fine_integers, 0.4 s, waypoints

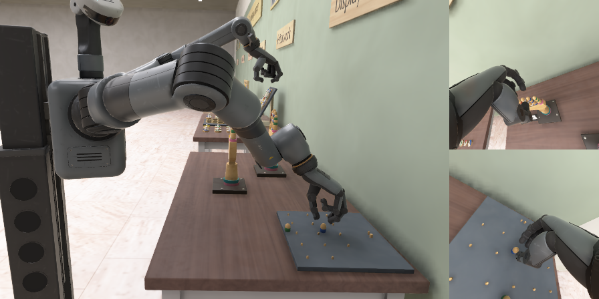R 618 -302 801, -1 1 -100, 85 -52 -1, 19, tips 17 29 123, 25 65 125, 6 65 124, -13 40 67. L 658 195 1123, 0 0 -100, -100 -3 0, 14, tips 17 -25 107, 26 -68 110, 6 -44 75, -13 -40 67. Base. Camera 130 -974 1156, 29 93 -23, 96 -29 3
61766,-30189,80058,-27314,-15298,37,1908,1723,2918,12310,2514,6487,12456,560,6464,12429,-1312,4041,6672,65817,19531,112301,-22565,21853,-1,1424,1714,-2501,10735,2585,-6781,10951,560,-4369,7468,-1312,-4039,6660,0,0,0

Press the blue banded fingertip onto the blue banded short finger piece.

61877,-29866,79435,-27161,-15477,-28,1999,1731,2903,12313,2522,6481,12458,560,6458,12431,-1326,3985,6621,65802,19584,112296,-22488,21906,8,1491,1723,-2503,10735,2557,-6733,10946,560,-4358,7458,-1328,-4069,6616,-1,0,0
